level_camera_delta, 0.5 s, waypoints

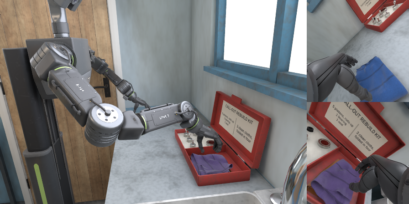R 198 415 714, 8 100 1, 99 -8 12, 36, tips 12 15 105, 17 63 105, 3 64 105, -11 64 102, -23 66 92. L -93 432 1199, 0 100 0, -99 0 -10, 81, tips 12 11 103, 18 -89 104, 3 -89 105, -11 -90 102, -23 -87 86. Base. Camera 514, -1 28 96, 100 5 0

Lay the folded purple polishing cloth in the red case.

R481561493501503498500t500500500i500500500m500500500r500500500l500500500 L500500500t500500500i500500500m500500500r500500500l500499500 B500500500
